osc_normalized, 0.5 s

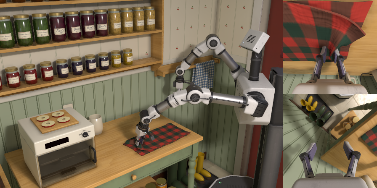R 538 -221 146, 2 -1 -100, 0 100 -1, 80. L 765 289 26, 23 -22 -95, 70 72 0, 20. Camera 482 1867 971, 15 -92 -36, -99 -16 -1

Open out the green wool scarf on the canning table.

[0.000, -0.001, 0.000, 0.000, 0.000, 0.000, -0.66, -0.029, -0.032, 0.054, 0.000, 0.000, 0.000, 0.93]
